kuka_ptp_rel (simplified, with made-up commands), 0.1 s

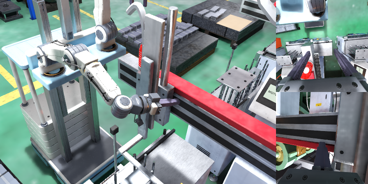R joints 5 60 49 81 71 -106, 950 -11 1343, 33 91 -24, -94 35 0, 0. L joints 4 -10 81 0 110 -4, 519 201 1553, 0 0 -100, 0 100 0, 80. Torso joints 936. Camera 1343 -661 2006, -52 56 -64, 71 70 3

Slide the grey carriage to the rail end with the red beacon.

R: PTP_REL {A1 -0.01, A2 -1.97, A3 4.18, A4 0.82, A5 -0.25, A6 -2.34}
